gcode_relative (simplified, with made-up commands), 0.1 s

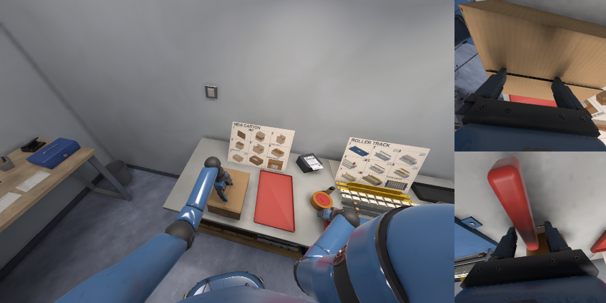R 339 -612 20, 35 -23 -91, 55 84 0, 58. L 531 -88 120, -15 -30 -94, 90 -44 0, 94. Base. Camera 107 -12 882, 69 -12 -72, -17 -99 0

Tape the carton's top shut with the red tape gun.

T1 G91 G1 X0.3 Y-0.3 Z-0.2 A0.0 B0.0 C0.0 S20.4
